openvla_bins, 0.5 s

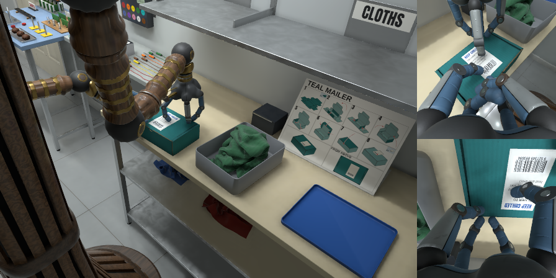R -85 -91 1383, 3 79 62, -8 -61 79, 20, tips 0 -20 179, 81 0 175, 0 20 179, -20 0 178. L -257 -91 1351, 79 44 42, 45 3 -89, 0, tips 0 -21 149, 23 0 179, 0 22 107, -12 0 178. Base. Camera 1733, 4 -79 -61

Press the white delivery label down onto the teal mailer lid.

118 118 105 128 126 127 26 128 128 128 130 126 128 128 128 128 128 128 128 80 119 106 129 128 128 0 128 128 128 128 128 128 128 128 128 128 128 128 128 128 128
